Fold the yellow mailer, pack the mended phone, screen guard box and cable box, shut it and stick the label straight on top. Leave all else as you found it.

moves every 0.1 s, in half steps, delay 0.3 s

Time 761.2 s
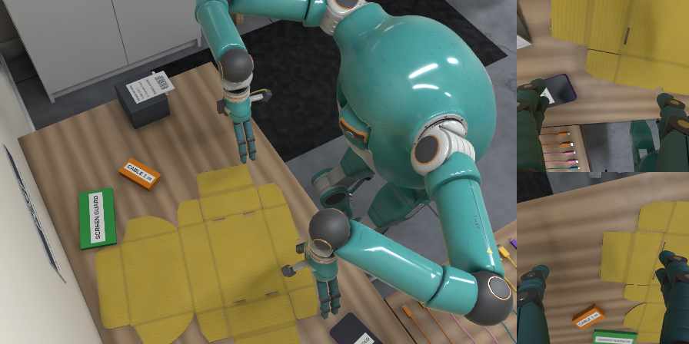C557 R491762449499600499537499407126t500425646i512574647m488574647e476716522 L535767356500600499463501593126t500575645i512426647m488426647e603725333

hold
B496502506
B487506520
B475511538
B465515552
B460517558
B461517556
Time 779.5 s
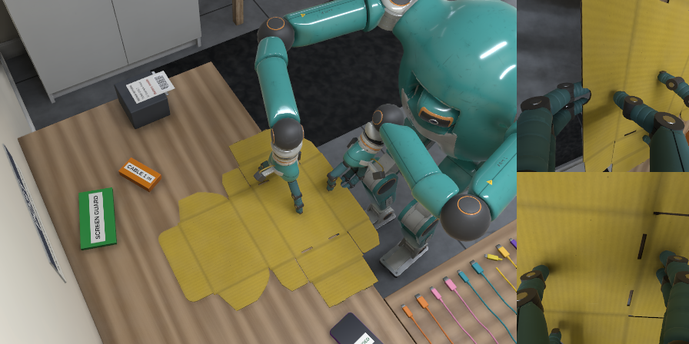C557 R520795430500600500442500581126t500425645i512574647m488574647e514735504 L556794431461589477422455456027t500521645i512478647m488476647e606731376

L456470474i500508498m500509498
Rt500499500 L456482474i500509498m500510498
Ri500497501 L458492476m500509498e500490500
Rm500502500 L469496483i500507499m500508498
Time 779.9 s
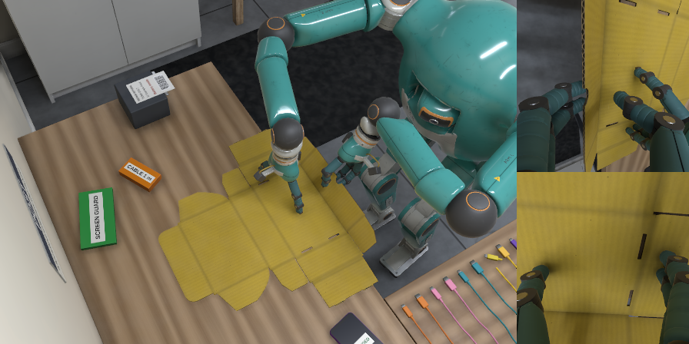C557 R520795430500600500442500581126t500425645i512574647m488574647e514735504 L551784427461589478422455456029t500521645i512475647m488475648e607726375

hold
R501520504 L493496495m500507498
Li500506498m500507498
hold
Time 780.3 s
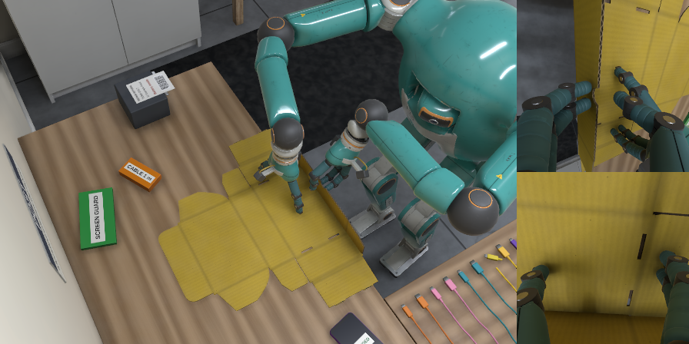C557 R520795430500600499442500581126t500425646i512574646m488574646e514735504 L543782423461590478422456455025t500521645i512479647m488479647e607724375

Rt500501500i500496501m500500499 Lt500498500m500506498
Rt500510500i500489500m500490500 L502500502498500502500t500495500i500502500m500502500
Rt500512500i500487500m500488500 L511504506i500501500m500501500
Rt500513501i500486501m500486501 L520510511t500495500i500499500m500499500
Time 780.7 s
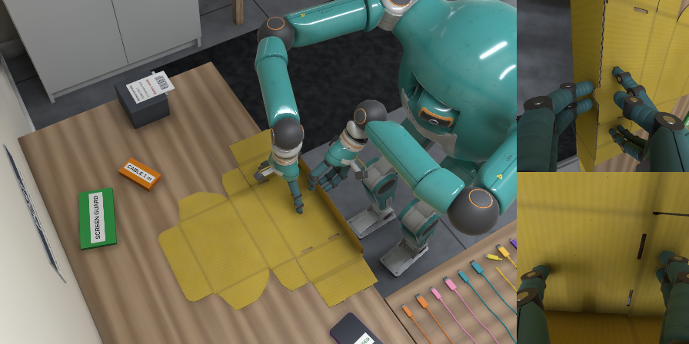C557 R520795430500600500442500581126t500425646i512574646m488574647e514735504 L543782423461589478422455455024t500521645i512481647m488480647e607724375

Rt500515502i500483502m500484502 L526514514t500495500i500499500
Rt500515502i500483502m500483502 L529518516t500495500
Rt500514502i500483502m500483502 L529522518t500495500
R500506502t500513502i500483502m500483502 L525524516t500495500
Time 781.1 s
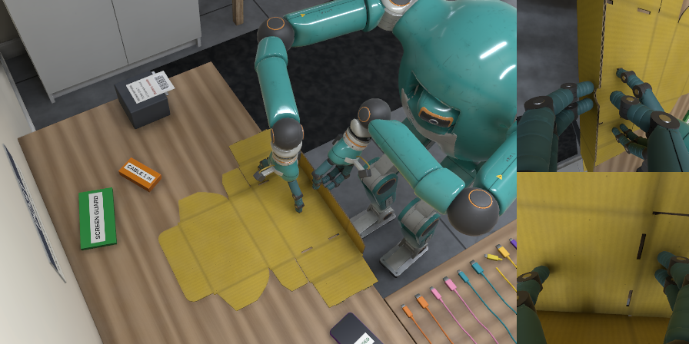C557 R520795430500600500442500581126t500427643i512570644m488570645e514735505 L546783424460589477423454456019t500517645i512481646m488481647e607725375

R500486502t500512502i500483502m500483502 L520524513t500495500
R500460510497502496500t500510501i500485501m500485501 L513520506500500502500t500495500
R497436523491508491500t500506500i500487500m500488500 L507516503t500497498i500503499m500504499
R497442545483514484500t500505500i500488500m500488500 Lt500488494i500511497m500512497
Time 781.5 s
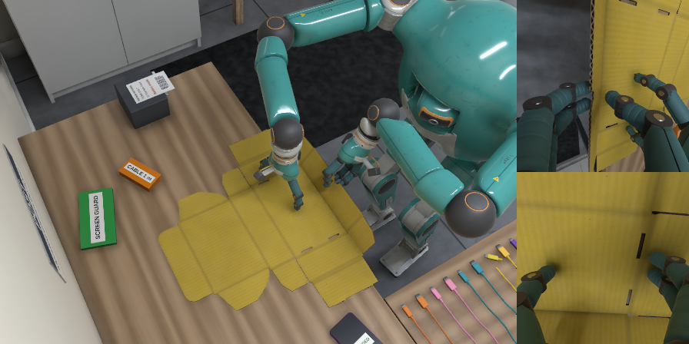C557 R520794430500600500442500581106t500436644i512559645m488559646e514735505 L552787428460589477423454456014t500511645i512480647m488479647e606728375

R498462567476520477500t500506500i500488500m500488500 L500504502t500480487i500519493m500519493
R498476581471526472500t500509500i500495500m500495500 Lt500477485i500521492m500520492
R499480585469526472500t500511500i500495500m500495500 Li500517492
R499480583469526472500t500511500 Li500518492m500518492
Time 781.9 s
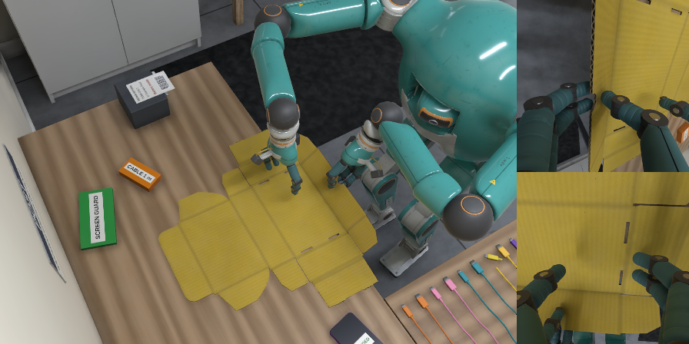C557 R520784435506600493447509584078t500447645i512541646m488542647e512731514 L554790429459588477423453456004t500505644i512483646m488483646e606730375

R499480583471526472500t500511500
R502484579469524468500t500507499i500493499m500493499 Lt500481488
R507492574465520467500t500501500i500499500m500499500
R512502563462514465500t500504500i500497500m500497500
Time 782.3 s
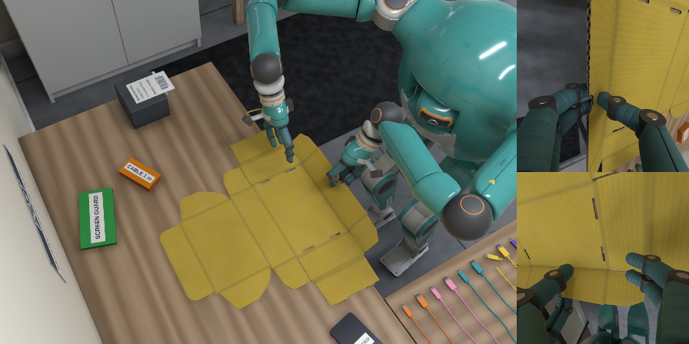C557 R520779453522592468468538587060t500458645i512534646m488535647e512731546 L554790429459588477423453456000t500501642i512487645m488487645e606730375

R518510552460508466500t500502500i500503500m500502500
R519516544458508466500t500502500i500502500m500502500
R519518542458508466500e533486542
R516516536463506471500e520492523
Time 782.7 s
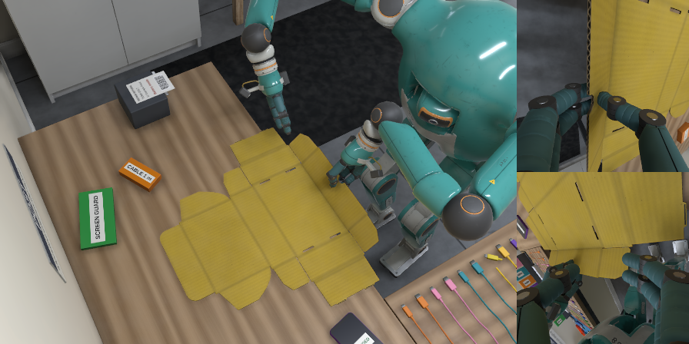C557 R522776468535573442493564576050t500464645i512531646m488531646e523726573 L554790429459588477423453456000t500501642i512487645m488487645e606730376

R512512528470504478500e513508516
R509506517482502487500e505510507
Re503504506
hold
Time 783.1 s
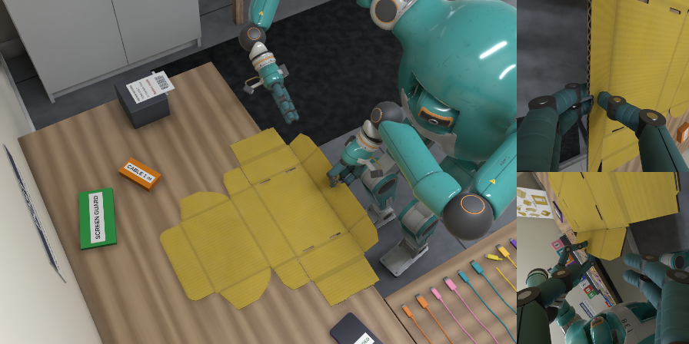C557 R526779476545547424512582557050t500466645i512532646m488533646e530722583 L554790429459588477423453456000t500501642i512487645m488487645e606730376

hold
R502502500
hold
R503504495
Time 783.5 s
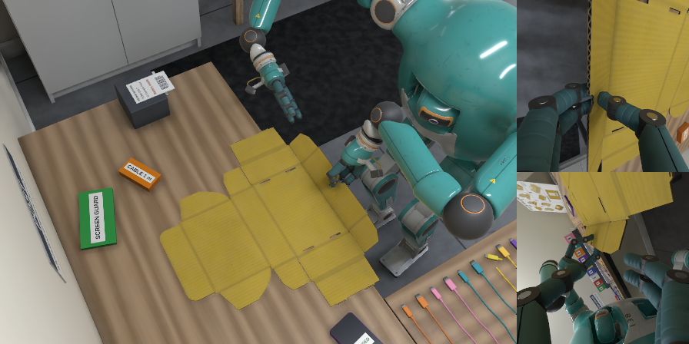C557 R527779479547534419519586547050t500466645i512532646m488533646e531723584 L554790429459588477423453456000t500501642i512487645m488487645e607729376

R514514484
R524524472
R529530465498498500500
R531532463
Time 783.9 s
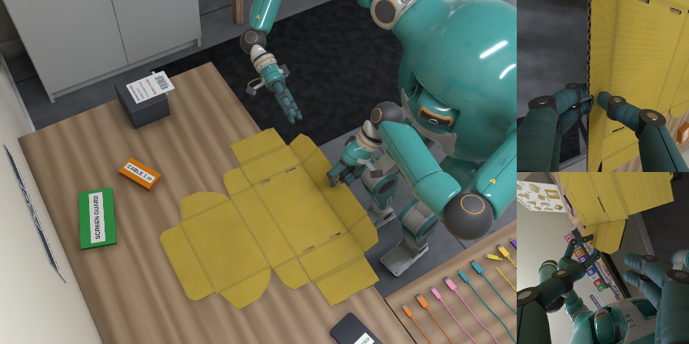C557 R528780478547534419519586547050t500466645i512532646m488533646e531724584 L554790429459588477423453456000t500501642i512487645m488487645e606730376

R529526463
R525516466
R521510468
R514502474
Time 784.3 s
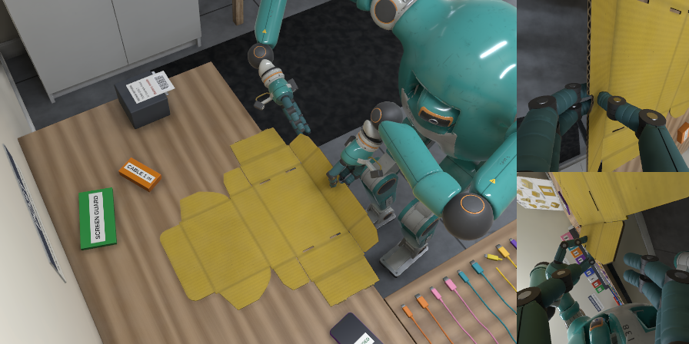C557 R534786471548533419518587546050t500466645i512532646m488533646e529733582 L554790429459588477423453456000t500501642i512487645m488487645e606730376

R500494488
R486486498
R479482497
R481480493
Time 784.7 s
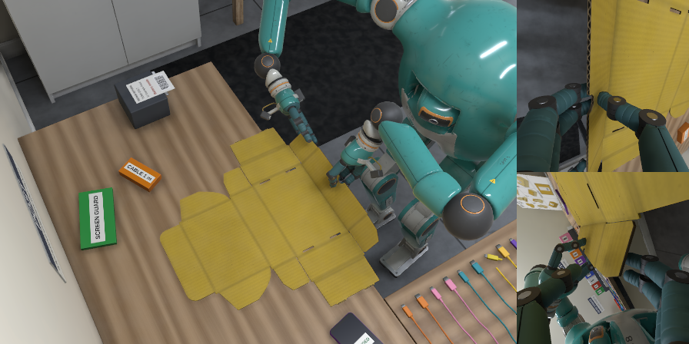C557 R538788464548533419518587546050t500466645i512532646m488533646e526739579 L554790429459588477423453456000t500501642i512487645m488487645e606730376

R482480491
R482480487500498500500
R483482482i500499500
R487484480
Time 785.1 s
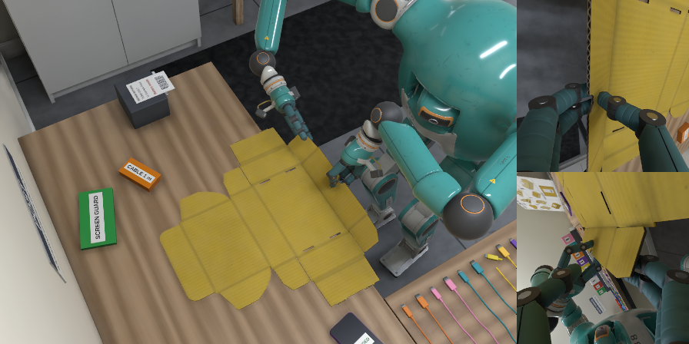C557 R534784463548534419518587547050t500466645i512533646m488533646e526737578 L554790429459588477423453456000t500501642i512487645m488487645e606730376

R488484477
R492484475i500497500
R496486472
R498488472502502502500
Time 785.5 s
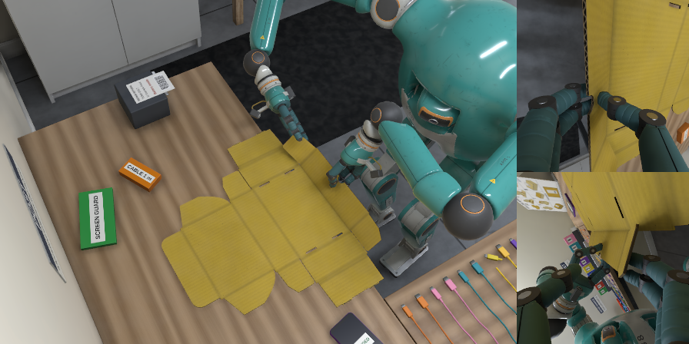C557 R531780460548534419518586547051t500466645i512535647m488533646e524738575 L554790429459588477423453456000t500501642i512487645m488487645e606730376

R501490469508502501500i500497500
R507492469512502500500i500497500
R509494468514504502500i500499500
R510498470516504502500m500498500
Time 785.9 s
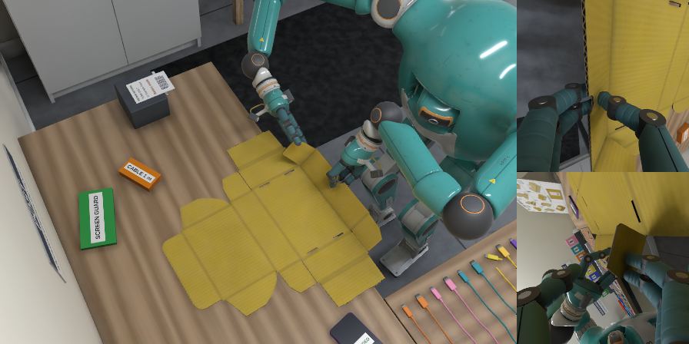C557 R530777454548535419518586548051t500466645i512534647m488534646e522738571 L554790429460588477423453456000t500501642i512487645m488487645e606730376

R512500472516504502500i500501500
R512502474516504502500m500497500 Lt500482489
R514504476516504502500
R514508476516504500500
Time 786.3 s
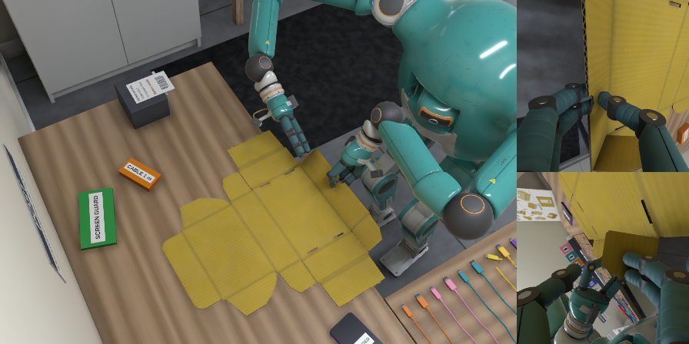C557 R532776447546545423519580557050t500466645i512532647m488534646e518735565 L554790429460588477423453456000t500501642i512487645m488487645e606730376

R517510477516506500500
R517512481516506502500e489476467
R520514485516506502500e491476465
R518516485516506500500m500501501e491480469
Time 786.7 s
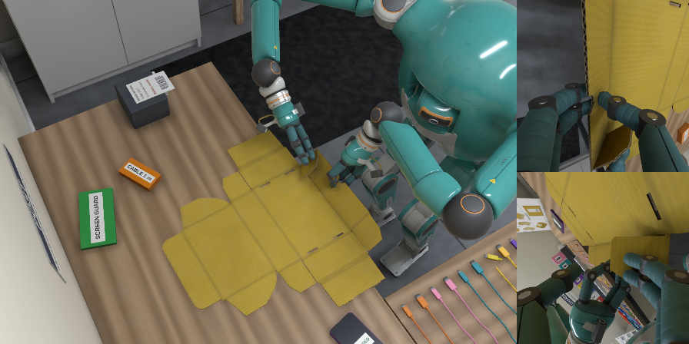C557 R535778442543554428521572566049t500466645i512533647m488532646e515732558 L554790429460588477423453456000t500501642i512487645m488487645e606730376

R519516489516508500500e493482469
R517518493516506500500
R510508497508504501500m500501500
Rm500502500
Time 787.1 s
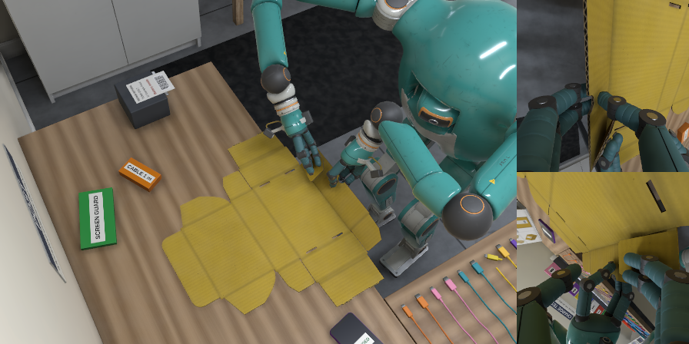C557 R539781438540562433524564573049t500466645i512533647m488532647e513727551 L554790429460589477423453456000t500501642i512487645m488487645e606730376

R500502500m500503500 Lm500519491
Rm500504500
hold
Rm500505500
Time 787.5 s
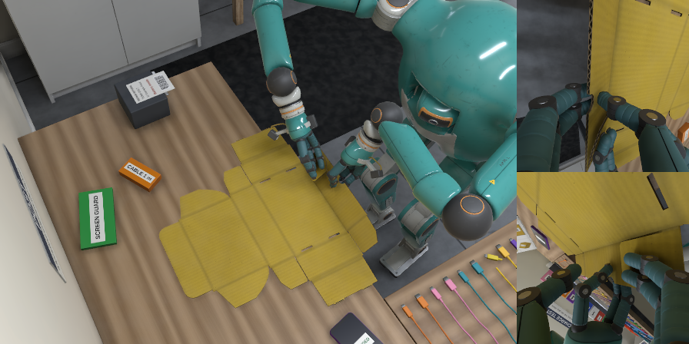C557 R540783438538566435526560576049t500466645i512533647m488530647e512725547 L554790429459588477423453456000t500501642i512487645m488487645e606730376

R500496500t500505500i500495500m500498500
R500474500
R497452507t500502500i500499500m500500501
R485440523500500500500t500508499i500494499m500493499
R474440542t500515496i500488497m500487497
R461452563t500517495i500486496m500486496
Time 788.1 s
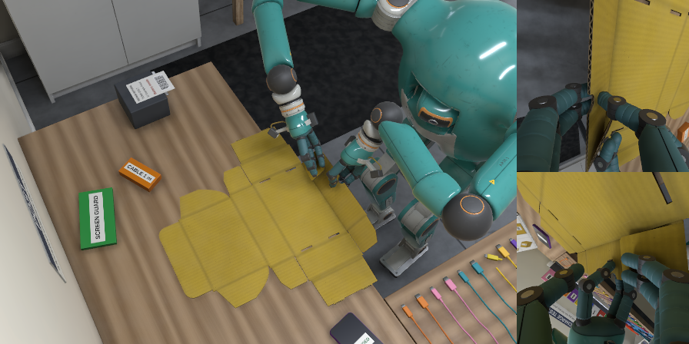C557 R540779438538566435526560576043t500469645i512529647m488529646e512724548 L554790429459588477423453456000t500501642i512487645m488487645e606730376

R455466574t500495501i500503501m500504501
R451472576
R445476573498496500500 L500496500
R433486565494490501500m500504501 L500480500
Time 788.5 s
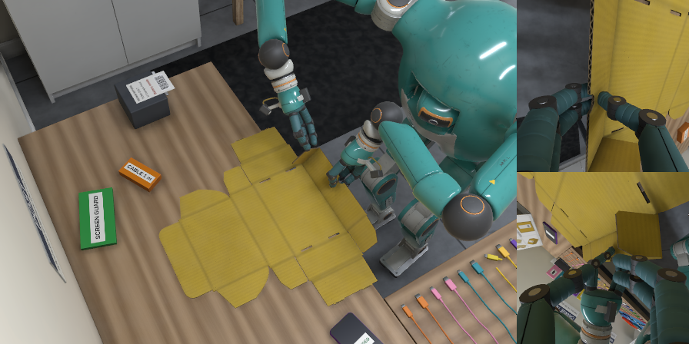C557 R534768449538566435526560576018t500484642i512518644m488518644e516719558 L554790429459588477423453456000t500501642i512487645m488487645e606730376

R423496554490486503500 L500462500e500470502
R416502547489484506500 L500454500e502462500
R414504544487482506500e495506493 L500450500
R416506543487482506500e490512487 L502450500
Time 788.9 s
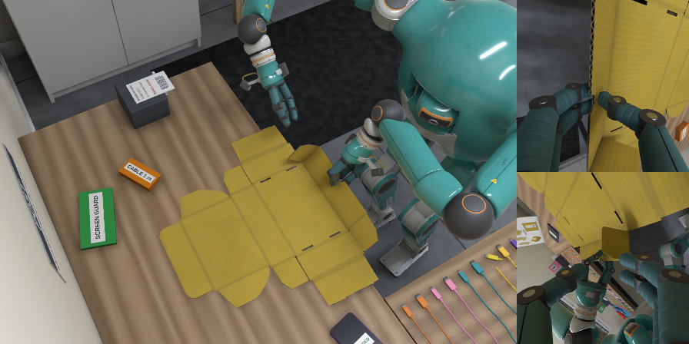C557 R521763464540565435522562575039t500471645i512527647m488528647e523716571 L554787429459588477423453456000t500501642i512487645m488487645e606729375

R416506533487482508500 L500448498498500500500
R420518504489482508500 L500450498
R429524471489482508500 L500452500
R444530440489484506500 L498452500
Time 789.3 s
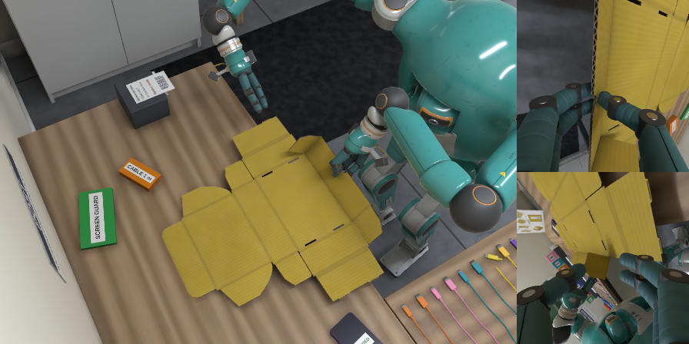C557 R502764474546560435509570571040t500471645i512527647m488528647e522718570 L554776429459588477423453456000t500501642i512488645m488487645e607721375

R454532424489486506500 L500452500
R459532419491486505500 L500454500
R466530424493490505500 L500464500
R484524438495494505500 L500480498
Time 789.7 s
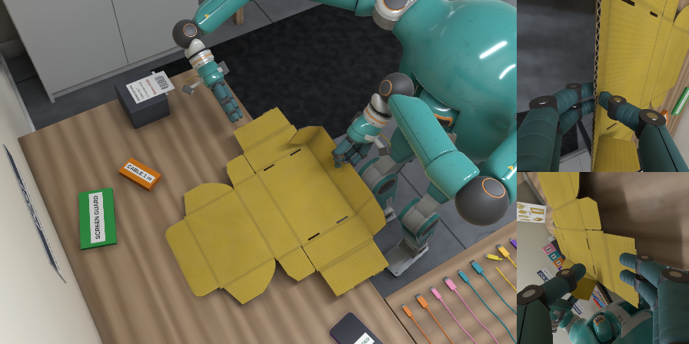C557 R488769466552557436497576565040t500471645i512527647m488528647e514727555 L554765429459588477423453456000t500502643i512488645m488487645e608715376

R500516460
R503508481
hold
R500500500
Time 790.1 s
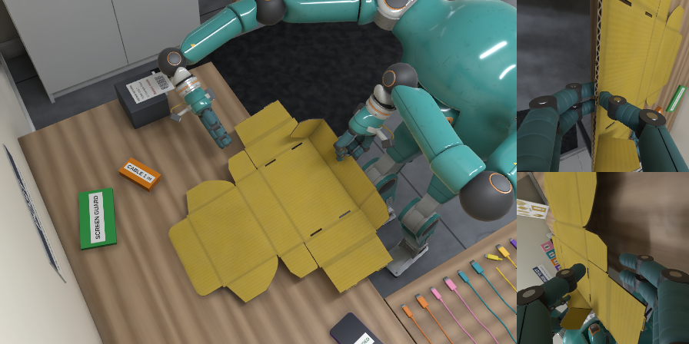C557 R483775453555555437490579560040t500471645i512527647m488528647e510736533 L554759429459588477423453456000t500502643i512488645m488488645e609711376

hold
R504502497
R513512494501502496500e502498510
R523520488501504494500
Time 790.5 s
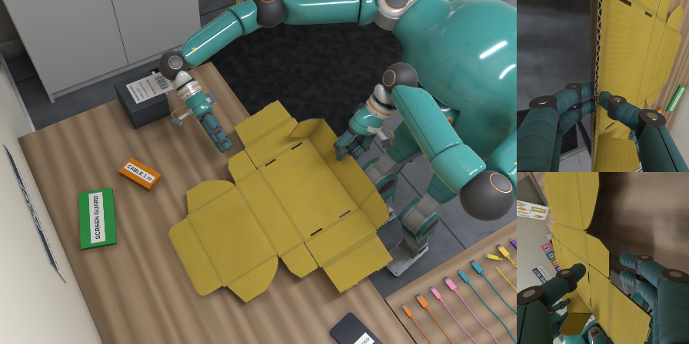C557 R483776450555555437490579560040t500471645i512527647m488528647e510736531 L554759429459588477423453456000t500502643i512488645m488488645e609711376

R522520484
R519518481
R517518481
R516514483
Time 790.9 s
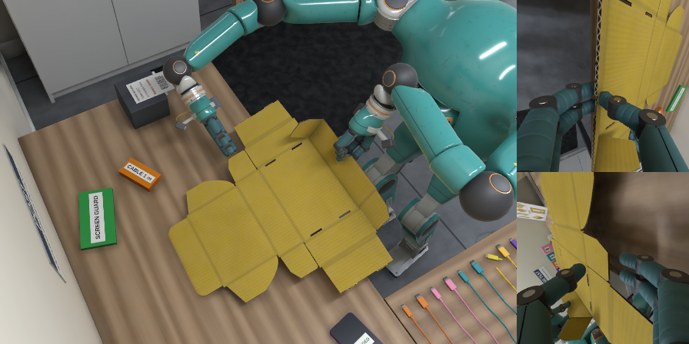C557 R486779448555554436493579561040t500471645i512527647m488528647e510737533 L554759429459588477423453456000t500502643i512488645m488488645e609711376

R509508491
hold
hold
Rt500501500i500498500m500498500
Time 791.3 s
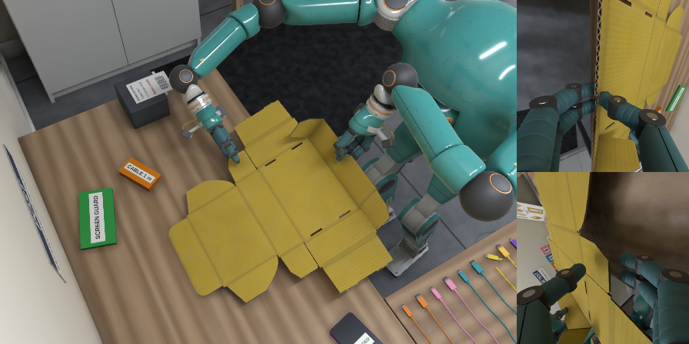C557 R490782444555554436493579561040t500471645i512527647m488528647e511738533 L554759429459588477423453456000t500502643i512488645m488488645e609711376

Rt500504500i500495500m500495500
Rm500495500
Rt500504500i500495500m500495500
Rt500504500i500495500m500495500
Rt500504500i500495500m500495500
Rt500504500i500495500m500495500
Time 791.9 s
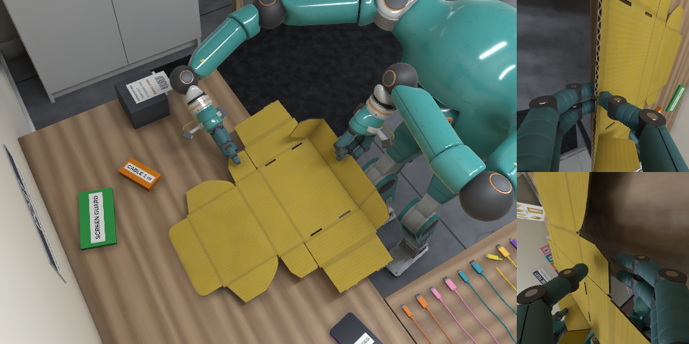C557 R490782444555554436493579561033t500474645i512524647m488524647e511739533 L554759429459588477423453456000t500502643i512488645m488488645e609711376

Rt500504500i500495500m500495500
Rt500504500i500495500m500495500
Rt500504500i500495500m500495500
Rt500504500i500495500m500494500
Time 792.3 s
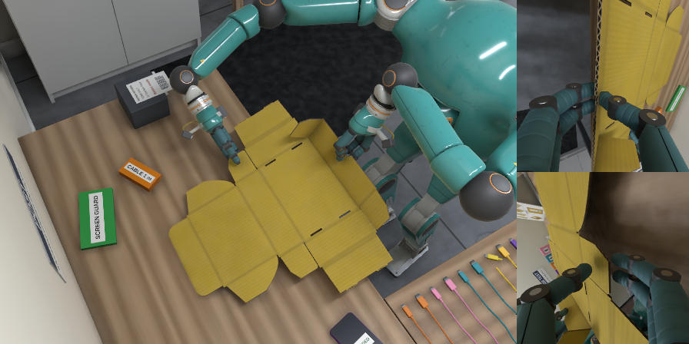C557 R490782444555554436493579561022t500479645i512518647m488518647e511739533 L554759429459588477423453456000t500502643i512488645m488488645e609711376

Rt500504501i500495500m500494500
Rt500504501i500495500m500494500
Rt500505500i500495500m500494500
Rt500506500i500495500m500494500
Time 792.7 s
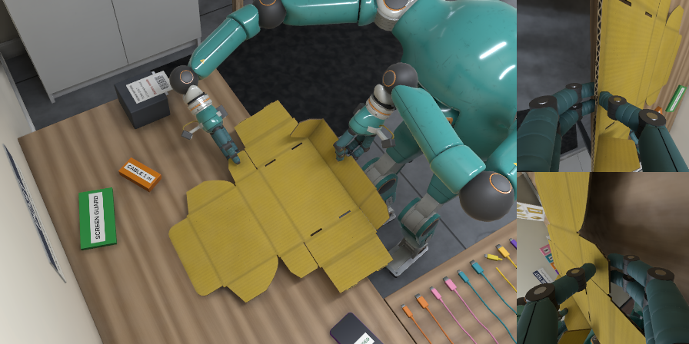C557 R490782444555554436493579561012t500484645i512512647m488512647e511739533 L554759429459588477423453456000t500502643i512488645m488488645e609711376

Rt500503499i500497499m500498499
Rt500513494i500491496m500490495
Rt500523487i500483491m500482490
Rt500528482i500479488m500478487
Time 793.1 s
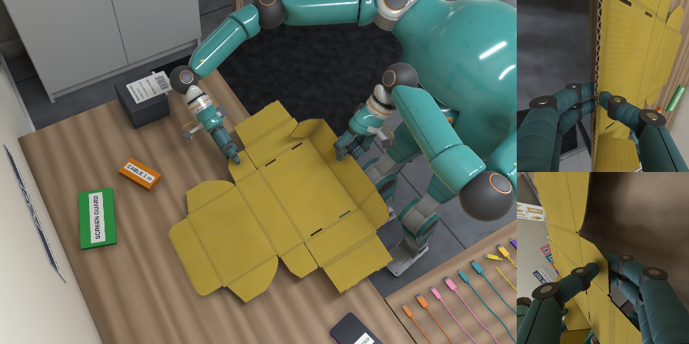C557 R490782444555554436493579561003t500487646i512508647m488508648e511739533 L554759429459588477423453456000t500502643i512488645m488488645e609711376

Rt500526484m500479488 Lt500480488m500517492
Rt500526485i500480489m500479489
hold
hold
